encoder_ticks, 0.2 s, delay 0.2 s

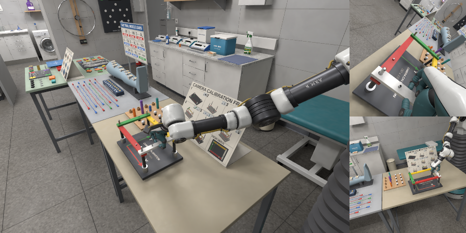R joints 28 39 52 -1 -73 71, 432 -675 925, 0 1 -100, 3 -100 -1, 10, tips 18 29 107, 18 63 108, 7 45 63, -9 41 57, -21 38 54. Torso joints 449. Base. Camera 738 -91 1466, -48 -71 -52, -81 58 -4
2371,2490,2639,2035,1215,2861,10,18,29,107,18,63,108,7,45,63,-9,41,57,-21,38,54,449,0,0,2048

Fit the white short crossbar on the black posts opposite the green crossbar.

2370,2489,2637,2034,1218,2863,12,18,26,107,18,65,108,7,45,63,-10,41,56,-20,38,54,449,0,0,2048
